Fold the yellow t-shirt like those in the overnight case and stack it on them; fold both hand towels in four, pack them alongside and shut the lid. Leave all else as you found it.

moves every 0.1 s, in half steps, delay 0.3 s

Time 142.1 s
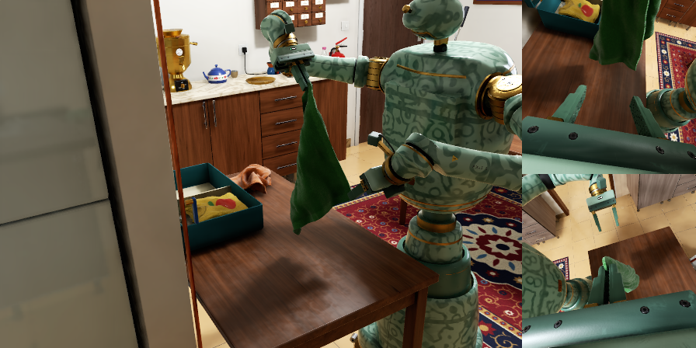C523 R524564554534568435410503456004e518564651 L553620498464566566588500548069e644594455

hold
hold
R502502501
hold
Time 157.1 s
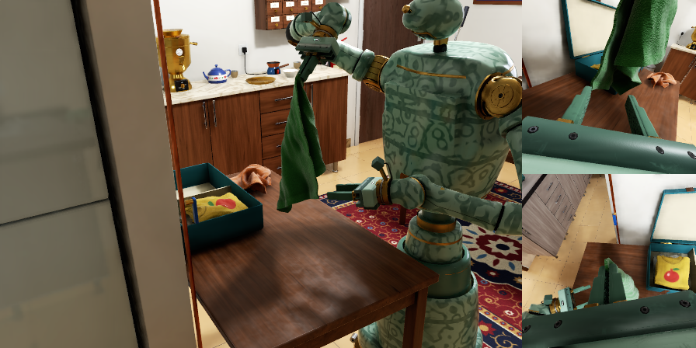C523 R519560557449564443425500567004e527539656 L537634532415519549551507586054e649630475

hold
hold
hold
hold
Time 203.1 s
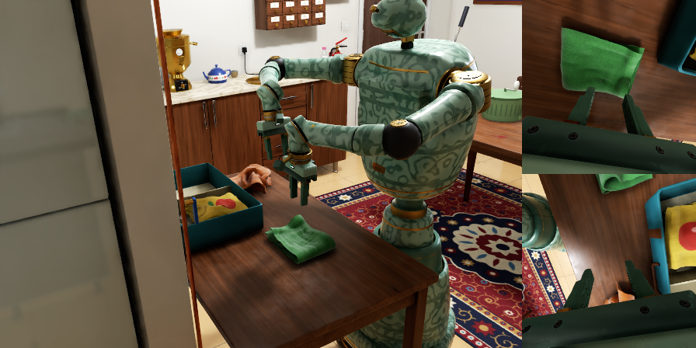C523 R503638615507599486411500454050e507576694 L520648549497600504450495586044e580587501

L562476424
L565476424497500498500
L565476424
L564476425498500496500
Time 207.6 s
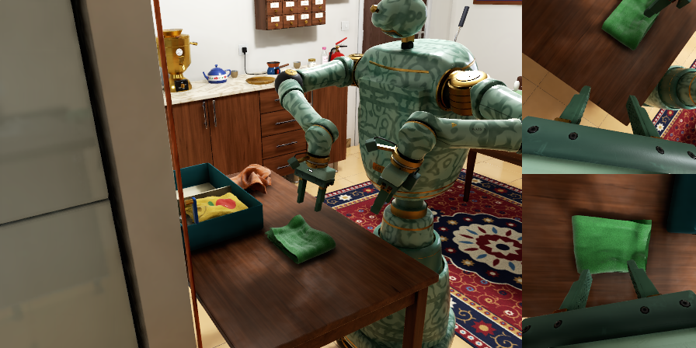C523 R524655546481598497434489574057e518578613 L563628497470592526563498578057e652579479

R511548457493524505500 L508494493500524510503
R508558471495516503500 L509494495501524508500
R505566484 L509494495501524508500
R501564496e528558497 L508494493501520508500
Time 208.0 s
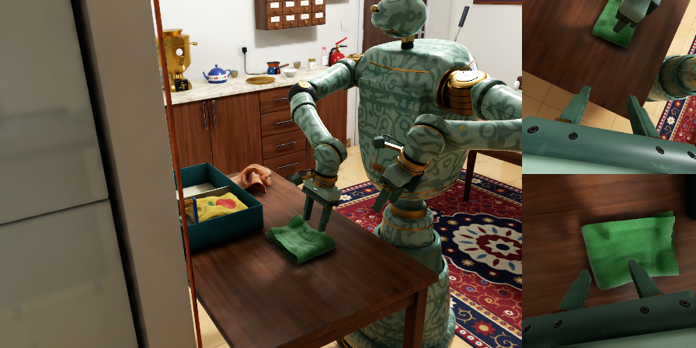C523 R526665536477597498451490586059e529587603 L565627495469589533576503565058e654579479

R500556500 L507494495502516507500
R499542502 L505496497502512504500
R500528500 L504498498500510503500
R500516500
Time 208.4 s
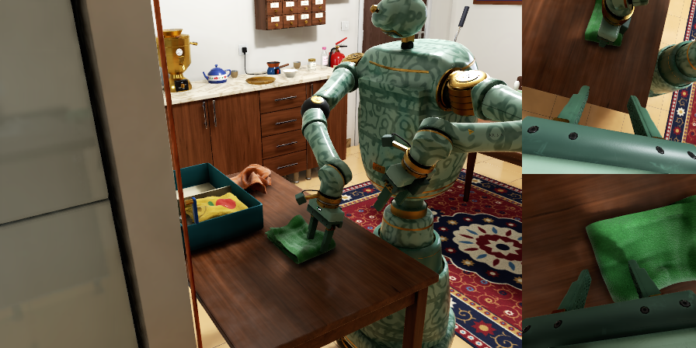C523 R527679533476597498455491589059e537599601 L567626493469587539585507552060e655579480

R500508500498500499500
R500508500
hold
hold
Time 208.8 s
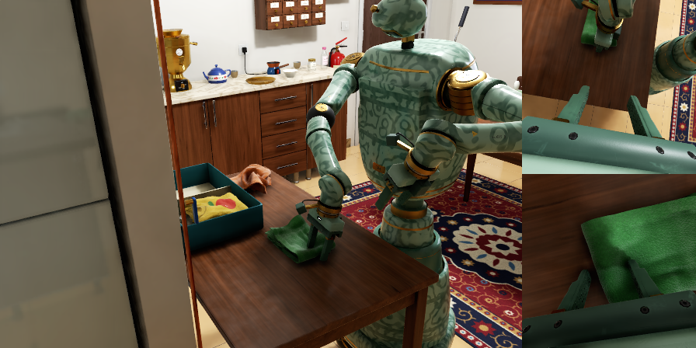C523 R527683533475597498455490589059e539601600 L568625493470586541588509546060e655579480

hold
hold
L497498500
hold
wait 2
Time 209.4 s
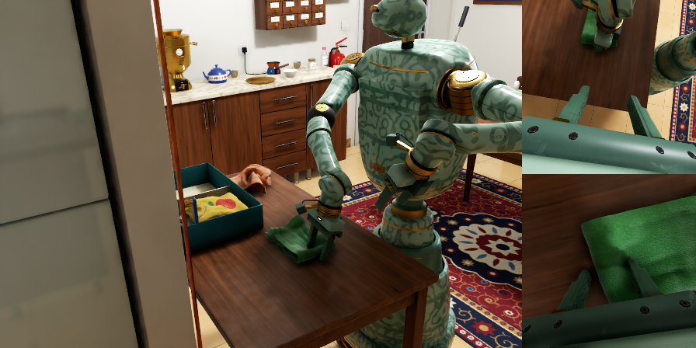C523 R527683533475597498455490589059e539601600 L567625493470586541588508547060e655579480

R497508508498500499494
R493506512498500499487
R493506512
R492506514497500498480
R490506520
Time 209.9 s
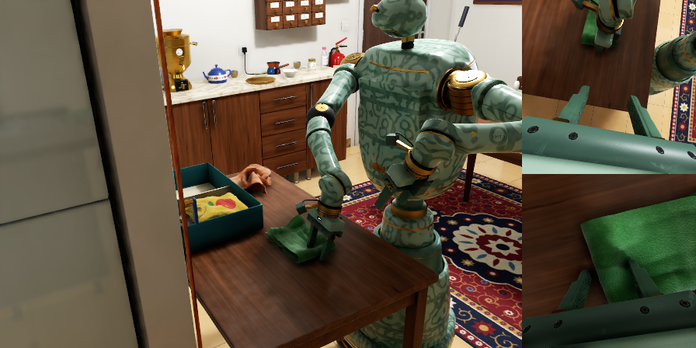C523 R526683533475597498455490589059e537601601 L567625493470586541588508547060e655579480

R486506525498500499460
R491508518498500499490
R497510508500500497491
R496510505501500498491
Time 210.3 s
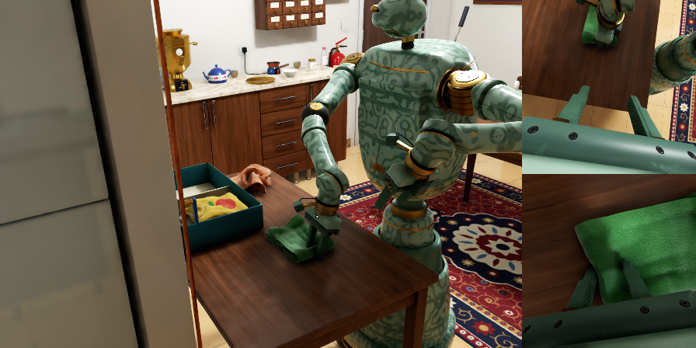C523 R524683537475597497455491589025e532599604 L567625493470586541588509547060e655579480

R500508503500500500491
R500510503500500500494
R500510503500500497494
R500510503500500497495
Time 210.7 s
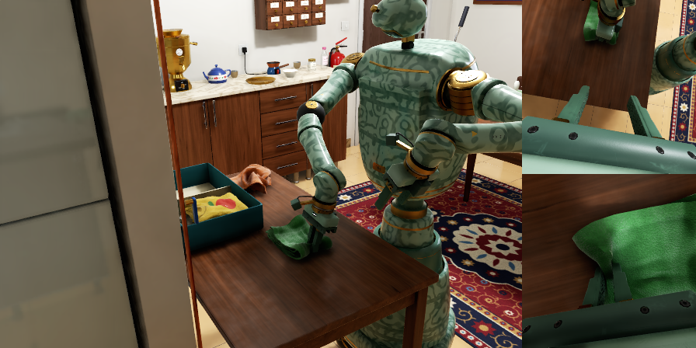C523 R524682538476597497455491589013e531599605 L567625493470586541588509547060e655579480

R500510503500500500495
R500510503500500500495
hold
hold
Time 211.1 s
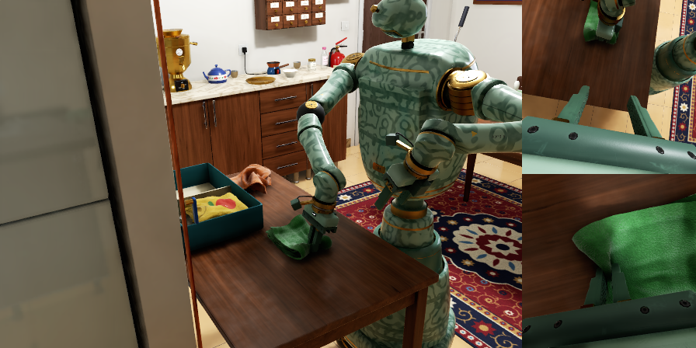C523 R524682538476597497455492589010e531599605 L567625493470586541588509547060e655579480

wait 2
R498498506
R497486508503502500500
R494470511506502502500 L500500500
R495454513508502503500
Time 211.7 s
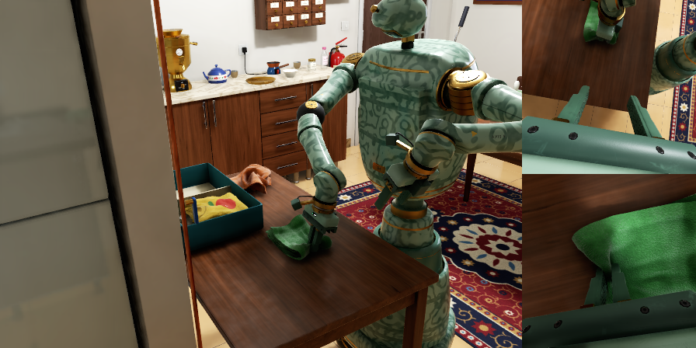C523 R524682538476597497455491589010e531599605 L567625493470586541588509547060e655579480

R492438517509502505500
R491428518509502505500e482446501
R488424521511500506500
R484424523513498505500
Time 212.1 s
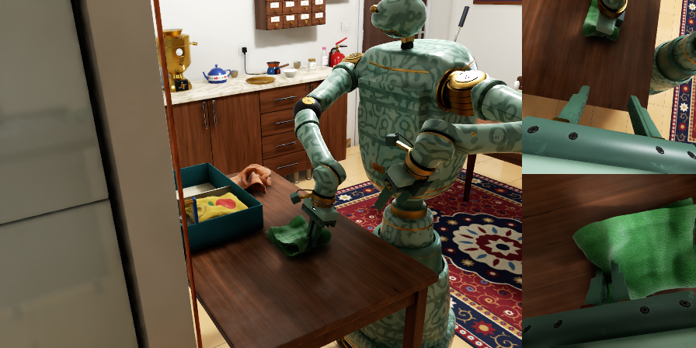C523 R523675540474597501456488589009e527593606 L567625493470586541588508547060e655579480

R483426525512498504500
R483426525512498504500
R482424526513496505500
R483426528515496504500
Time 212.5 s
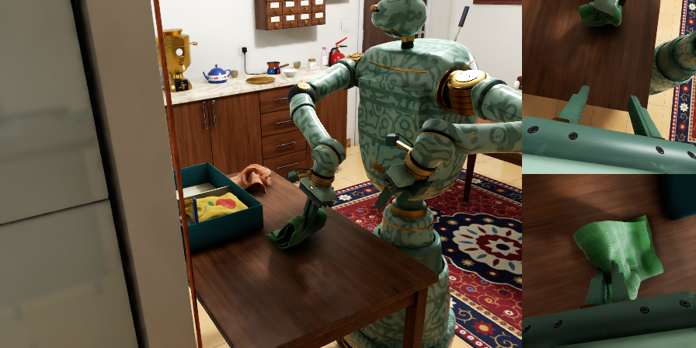C523 R520658544471595507456480588009e523581608 L567625493470586541588508547060e655579480

R483432525510494503500
R483442522505490504500
R484452518498484503500
R485460513492478504500
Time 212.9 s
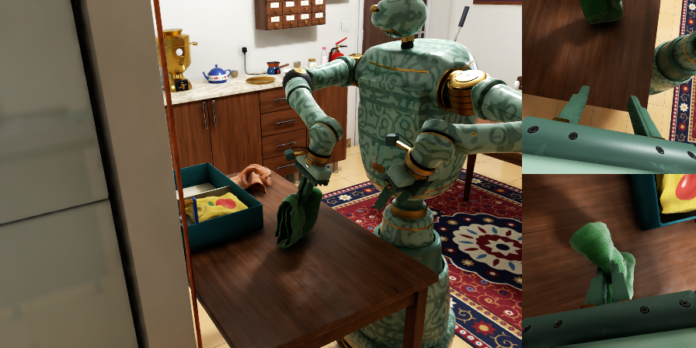C523 R516642550468594514454472584009e520570611 L567625493470586541588508547060e655579480

R486466512489476504500
R483468512488476503500
R484468510487476500500
R486466512487476500500
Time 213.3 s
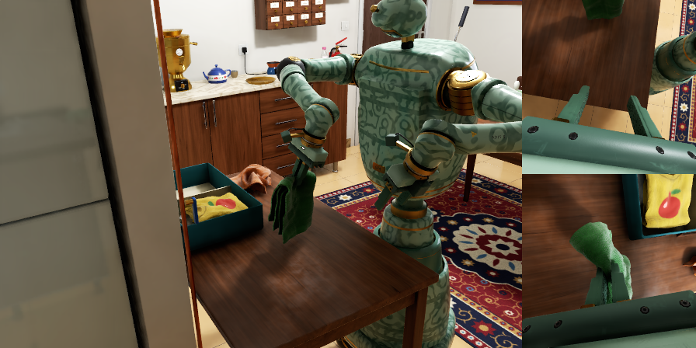C523 R513632553464593506444473579009e514564619 L567625493470586541588508547060e655579480

R486468512488476503500
R487466510486476502500
R486468512487476500500
R486468512489476501500
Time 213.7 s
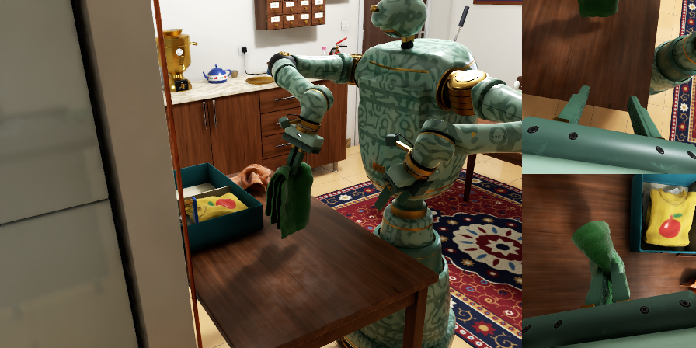C523 R509625556463592490431480570009e508562630 L567625493470586541588508547060e655579480

R489466511486476502500
R489466511486476502500
R487468513489476501500
R485470513489476501500
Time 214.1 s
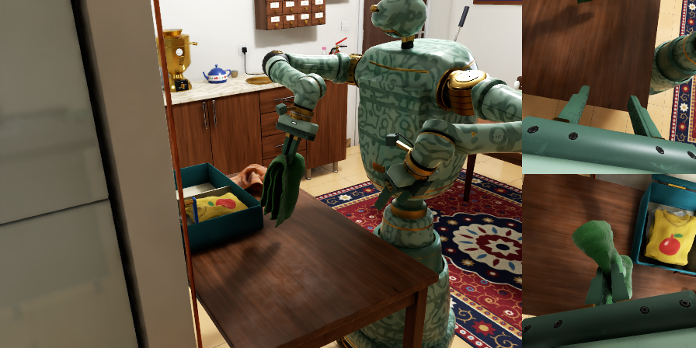C523 R506618558465590475420485558009e504563642 L567625493470586541588508547060e655579480

R478476518492476504500
R470484522498478509500
R463492527503478512500
R458498531507478513500
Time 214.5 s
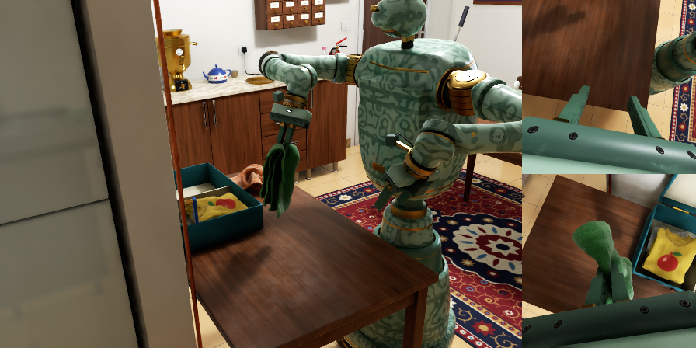C523 R503612561469587461411488545009e501566653 L567625493470586541588508547060e655579480

R457500532507476513500
R457500532507476513500
R456498534508478516500
R457500532508478516500
